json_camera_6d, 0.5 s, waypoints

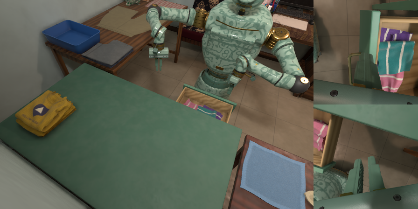R 12 -220 1033, 1 82 58, -100 2 -1, 10. L 465 -79 1084, -15 78 60, -61 41 -68, 0. Base. Camera 1541, 3 -64 -77
{"right": {"position": [0.012, -0.220, 1.033], "rotation": [0.022, 0.577, -0.816, -1.000, 0.021, -0.012], "gripper": 0.010}, "left": {"position": [0.465, -0.079, 1.084], "rotation": [0.776, 0.471, -0.420, -0.613, 0.406, -0.678], "gripper": 0.000}, "base": [0.000, 0.000, 0.000]}

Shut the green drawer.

{"right": {"position": [0.012, -0.220, 1.033], "rotation": [0.022, 0.577, -0.816, -1.000, 0.021, -0.012], "gripper": 0.010}, "left": {"position": [0.424, -0.072, 1.146], "rotation": [0.858, 0.403, -0.319, -0.473, 0.375, -0.797], "gripper": 0.000}, "base": [0.000, 0.000, 0.000]}
